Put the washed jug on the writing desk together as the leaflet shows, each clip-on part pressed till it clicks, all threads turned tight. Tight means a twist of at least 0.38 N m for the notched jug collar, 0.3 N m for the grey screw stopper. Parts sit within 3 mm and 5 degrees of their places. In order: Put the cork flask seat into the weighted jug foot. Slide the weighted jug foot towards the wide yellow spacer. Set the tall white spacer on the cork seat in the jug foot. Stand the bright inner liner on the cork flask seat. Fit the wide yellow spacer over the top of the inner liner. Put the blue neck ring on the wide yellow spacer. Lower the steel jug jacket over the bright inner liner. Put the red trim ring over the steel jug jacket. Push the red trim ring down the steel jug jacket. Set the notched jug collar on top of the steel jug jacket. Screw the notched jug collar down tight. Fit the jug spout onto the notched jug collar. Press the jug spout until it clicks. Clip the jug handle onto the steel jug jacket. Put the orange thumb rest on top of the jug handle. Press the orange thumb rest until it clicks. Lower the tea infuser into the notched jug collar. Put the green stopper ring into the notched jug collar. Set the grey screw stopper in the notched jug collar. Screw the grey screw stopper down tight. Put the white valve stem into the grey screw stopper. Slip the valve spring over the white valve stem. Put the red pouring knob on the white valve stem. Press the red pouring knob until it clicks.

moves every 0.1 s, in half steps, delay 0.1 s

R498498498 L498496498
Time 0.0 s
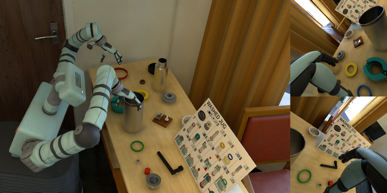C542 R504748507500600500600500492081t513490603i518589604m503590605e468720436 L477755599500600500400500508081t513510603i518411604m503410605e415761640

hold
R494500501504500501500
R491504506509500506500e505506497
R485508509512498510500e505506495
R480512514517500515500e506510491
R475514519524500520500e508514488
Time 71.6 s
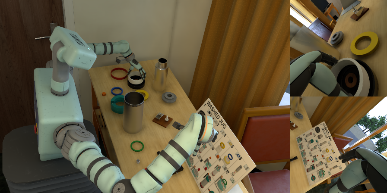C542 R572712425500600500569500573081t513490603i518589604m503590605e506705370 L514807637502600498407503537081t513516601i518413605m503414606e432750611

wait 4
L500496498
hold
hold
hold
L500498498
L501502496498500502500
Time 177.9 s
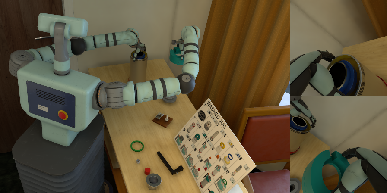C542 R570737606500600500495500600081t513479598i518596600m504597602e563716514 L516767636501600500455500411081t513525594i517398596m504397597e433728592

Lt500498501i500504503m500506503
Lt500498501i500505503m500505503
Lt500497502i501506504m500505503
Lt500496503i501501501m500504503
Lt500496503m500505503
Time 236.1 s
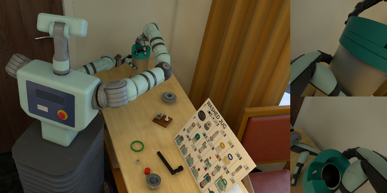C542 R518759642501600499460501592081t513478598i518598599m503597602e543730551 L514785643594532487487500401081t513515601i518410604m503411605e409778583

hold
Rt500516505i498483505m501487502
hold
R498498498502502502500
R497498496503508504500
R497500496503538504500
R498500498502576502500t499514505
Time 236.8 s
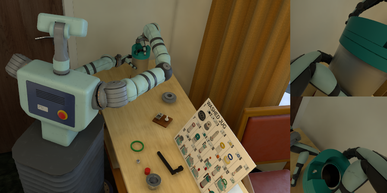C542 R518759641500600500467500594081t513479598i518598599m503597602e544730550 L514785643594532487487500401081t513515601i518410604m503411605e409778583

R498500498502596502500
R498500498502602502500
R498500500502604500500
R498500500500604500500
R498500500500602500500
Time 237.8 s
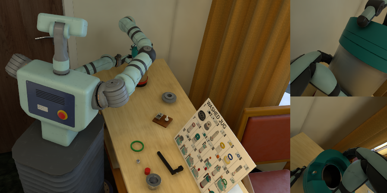C542 R518759642498600501600501505081t512478598i518597599m503597602e516717569 L514785643594532487487499401081t513515601i518410604m503411605e409778583

R497498495
hold
Rt498511504i498484505
Rt500504502i499493503m501494502
Rt500499500i500499500m500500499
Rt500499499i500501499m500501499
Rt499498498i500501499m500501499
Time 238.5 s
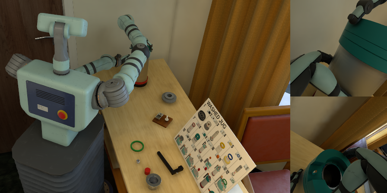C542 R518759642499600501600501498081t512478598i518599598m503599601e515717569 L514785643594532487487499401081t513515601i518410604m503411605e409778583

Rt499498498i500501499m500501499
Rt498496497i500503498m500503498
Rt501494494i500506495m500509492
Rt502495495m500507493
Rt502499499i499502498m500504496
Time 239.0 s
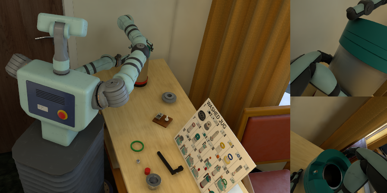C542 R518759642500600501600500498081t512471591i518605593m503606595e515717569 L514785643594532487487499401081t513515601i518410604m503411605e409778583

hold
Rm500499501
Rt500501501
R499496494500492500500
R499496494500480498500
R499498494498454498500
R499498494498424500500 Lt499483503i500519504
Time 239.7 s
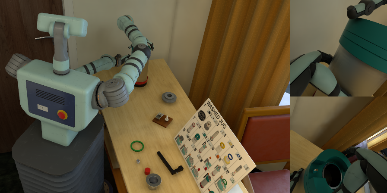C542 R518759642501600500599499510081t513473593i517605593m503606595e521718567 L514785643594532487487499401081t513515601i518410604m503411605e409778583

R499496494500408502500
R499496494500404502500 L501496494
R499496496500402500500
R499496496500402500500
R499498496498402502500
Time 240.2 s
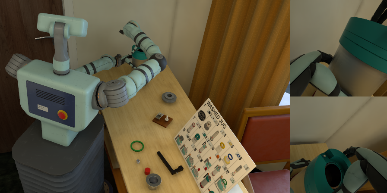C542 R518759642501600500563500578081t513473593i517605593m503606595e537723557 L514785643594532487487499401081t513515601i518410604m503411605e409778583

R500498498498404502500
R500496498500404502500
R499496496500402502500
R499496496500402502500
R500498498500404502500
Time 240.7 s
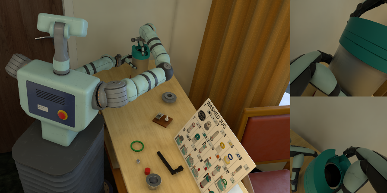C542 R518759641501600499475501597081t513473593i517605593m503606595e544730550 L514785643594532488487499401081t513515601i518410604m503411605e409778583

R500498498500404500500
R500496498500406500500
R497496496500432500500
R493496495500470498500
R497496495500494498500
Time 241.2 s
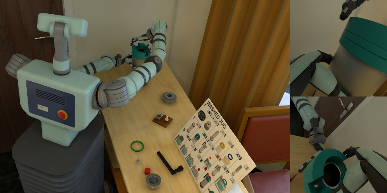C542 R518759642500600500411500546081t513473593i517605593m503606595e530727562 L514785643594532488487499401081t513515601i518410604m503411605e409778583

hold
Ri500501500
R499496494502502500500t500504503i500497503m500495504
R499498494502506500500
Rt500504503i500495504m500495504
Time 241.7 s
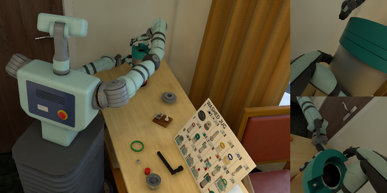C542 R518759641500600500410500544081t513474594i517605594m503604597e530727562 L514785643594532488487499401081t513515601i518410604m503411605e409778583

Rt500499499i500495504m500495504
Rt501498498i500494503m500494503
Ri500499500m500494503
Rt500504503i500494503m500497501
Rt500515508i500487505m500494501
Rt501526511i500480507m500489502
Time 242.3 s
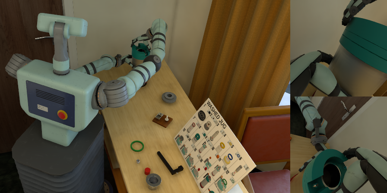C542 R518759641500600501411500545081t513474594i517599598m503597601e530727562 L514785643594532487487499401081t513515601i518410604m503411605e409778583

R499498494500502500500t501527510i500479506m500488502
R501500496500530500500t501528509i500478506m500487502
R502500498500572500500m500486502
R501500496500596500500i499478506
R499500496502604502500
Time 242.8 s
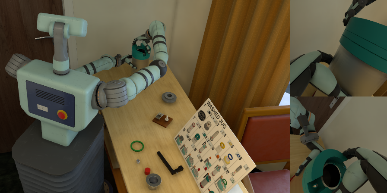C542 R518759641501600499433501574081t513479597i518597599m504597601e537730557 L514785643594532487487499401081t513515601i518410604m503411605e409778583

R497500496502604502500
R498500498500604500500
R498500500502586500500t501524507i499477506m500485502
R498500498502558500500
R497500496502542500500
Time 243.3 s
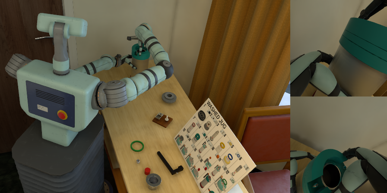C542 R518759641501600500514500599081t514479598i518597599m503597601e544727550 L514785643594532487487499401081t512515601i518410604m503411605e409778583

R500500498502536500500
R500500498502534500500
R498500498502534500500t500523507m500484503
R498500498502534500500
R500500498502536498500
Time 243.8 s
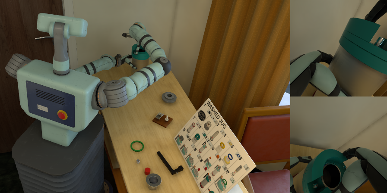C542 R518759641500600500546500589081t512479598i518597599m504597601e541724553 L514785643594532487486499401081t512515601i518410604m503411605e409778583

R500500498502536498500e478486521 Lt501484503i499520504m500509501
R498500498502536500500
R495498497502536500500t505521507m499483503
R496500499502536498500 Lt501488503i498515504m500506501
R496500499502538498500t508520507m499482503 Lt501490502i498513503m500505500
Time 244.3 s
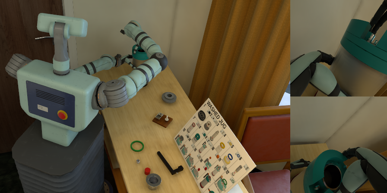C542 R519759641500600500572500570081t508479598i519597599m504597601e537721557 L514785643594532486486499401081t512514601i518413605m503413606e409777584

R496498499502538498500t510520507i497477506 Lt502492502i499511503m500503500
R496498499502532498500t512520507m498481503 Lt502490502i499512502m500504500
R494500501502522500500t513520507 Lt503493502i500510502m500502500
R494500501502516500500t514520507 Lt503498500i500505501m500499500
R496500499502516498500t515519506i497476506 Lt503499500
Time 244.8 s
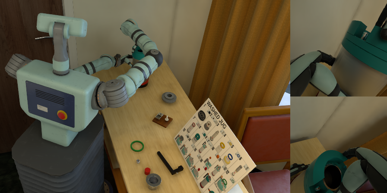C542 R519759641499600500586500550081t507479597i518597599m504597602e531719561 L513785643594532486485499401081t512515601i518414605m503414605e408778584

R496500499500516498500
R496500501500516498500 Li500504501
R496500501502514498500 Lt502494502i499506502m500501500
Lt502493502
Lt502492502i500508502m500502500
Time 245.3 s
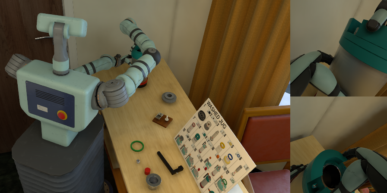C542 R518759641499600500591501542081t515478597i517597599m502596602e529718563 L513785643594532486486500401081t512517599i517412605m503413605e408778584

R500500500t506519506m500483502 Lt502491503
Lt502490503i500509502m500503500
R498504500501506496500t505523507i499473506m500481502 Lt502489504i500510503m500503501
R498508500501508494500t505524507i499472506 Lt502488504
R498510500499508496500m500480502
R500512502t505524507 Lt503486504i500512503m500504501
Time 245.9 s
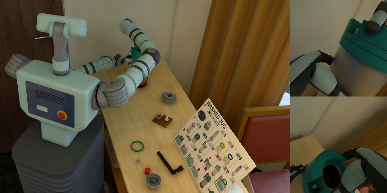C542 R518759641500600500592500540081t514478598i517596599m503596602e528718563 L513785642594532487486500401081t512517600i518413605m503414606e408777584

R500514502501506496500 Lt503485504m500504500
hold
R500512502501510496500t502536508i500474506m501486501
R501514504501522496500 Lt504488503i500510502
R501514504501528496500 Lt504490502i500508502m500502500
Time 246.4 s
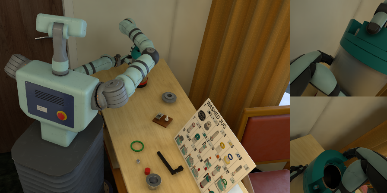C542 R518759641500600500594500535081t509479597i518597599m504597602e525718565 L513785642594532486486500401081t512516601i518413605m503414606e408777584

R502512502501530496500 Lt504493502i499507502
R502512502501530496500 Lt504496501i499505501m500501500
R504514501501530496500 Lt505497500i499505501
R502512498501532496500 Lt505495501
R504512497499532496500t512535509 Lt503499500i500502501m500498500
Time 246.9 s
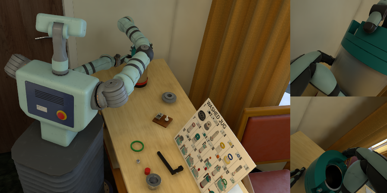C542 R518760642500600500599500512081t501480597i521597599m506599601e518717568 L513785643594532487486500401081t512516600i517414605m503414606e408777584

R500512498500524498500
hold
Lt503497501i500501500
hold
Rt513534510i496475506m497484503
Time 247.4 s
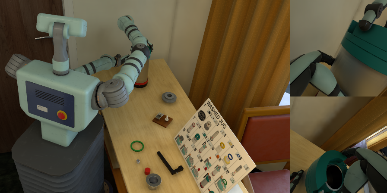C542 R518760642500600500600500501081t498481596i522597599m507599600e515717569 L513785643594532487486500401081t512518599i517414605m503412606e409777584

R498508498500502498500t506515507i498488504m498492502
R497502496500496498500t501500500i500500501m500501500 Li501500500
R497500496502492498500t500499499i500501499m500501499
R498500498502488498500i500501499m500501498
R497500496500490498500t499498498i500500499m500501498
Rt499497498i501501499m501503498 Lt502496502i500499500
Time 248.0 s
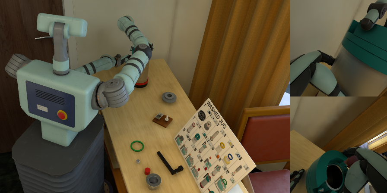C542 R518760642501600500600499509081t498479595i521601597m507601599e518717568 L514785643594532487486500401081t513518599i517414605m503412606e409778583

Rt506493496i499505496m499507495
Rt512493495i498505495m498505495
Rt512496498i496505495m497503497 L500496498
Rt508500501i497502499m498500500 Lt501496501
Rt504501502i499500501
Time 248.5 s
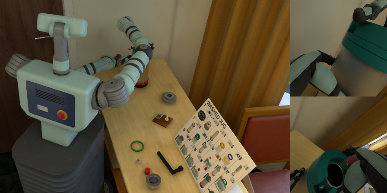C542 R518760642501600500599499510081t508471590i519606592m505607594e519717568 L514785642594532487487500401081t513517600i517412605m503412606e409778583

hold
Lt500497501
R500490498t501501501i500498501m499498501 Lt498498501
R500474498t501506504i500495503m499496502 Lt501500500i500501500
R499460496500498500500t501502501i500498502m500498501 Lt501501500i500499500m500499500
